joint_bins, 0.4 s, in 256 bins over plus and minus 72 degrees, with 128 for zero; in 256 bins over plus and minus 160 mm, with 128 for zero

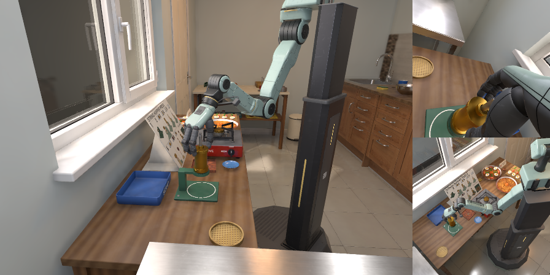R joints -88 27 95 1 -85 -3, 85 649 196, 1 0 -100, -1 100 0, 67, tips 20 13 149, 31 99 150, 8 99 150, -14 49 79. Torso joints 710. Base. Camera -546 1249 561, 66 -66 -35, -71 -71 -1

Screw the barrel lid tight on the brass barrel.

139 137 113 167 120 69 149 128 128 128 128 128 128 128 128 128 128 128 128 128 128 128 128
